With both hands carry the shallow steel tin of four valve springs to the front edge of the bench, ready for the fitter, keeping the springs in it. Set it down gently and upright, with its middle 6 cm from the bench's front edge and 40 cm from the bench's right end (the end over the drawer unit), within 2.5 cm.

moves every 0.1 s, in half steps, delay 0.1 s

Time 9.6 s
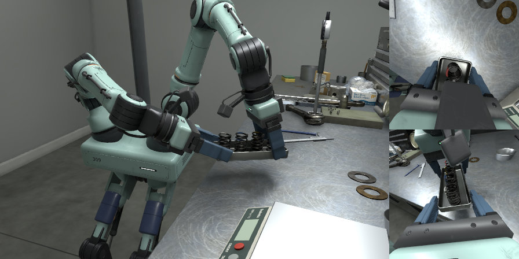C518 R521570428591539516518500402075e427537481 L551572433534594507518500402075e514494499

R443540448 L446540438500510502500
R457546459 L457548453
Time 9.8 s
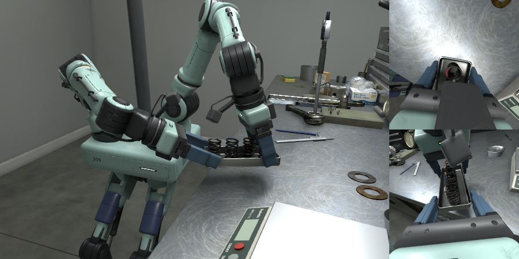C518 R515572423591540512513500401075e424538480 L545574426535594505513500401075e520497495

R474544474 L474544472
R485534487 L487534487
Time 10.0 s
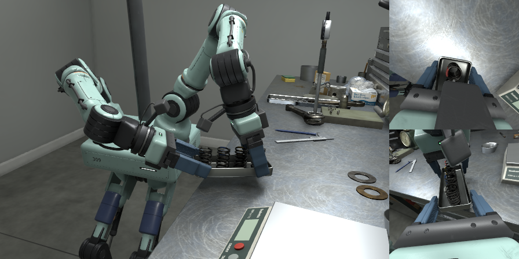C518 R511576418591539510511500401075e423542478 L541578422535594504512500401075e527502491

R494520496 L496520496
R498512500 L498512500
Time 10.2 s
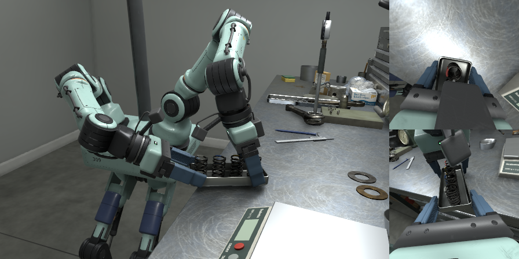C518 R510579417591540510511500401075e423545477 L539581420534594504511500401074e529505489

L500506500
R500502500500500500519
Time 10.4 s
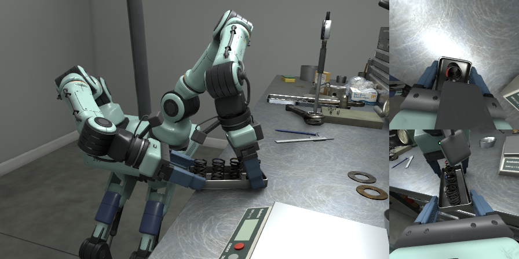C518 R509581417591539510511500401075e423546477 L539583420534594504511500401074e529506488

hold
hold
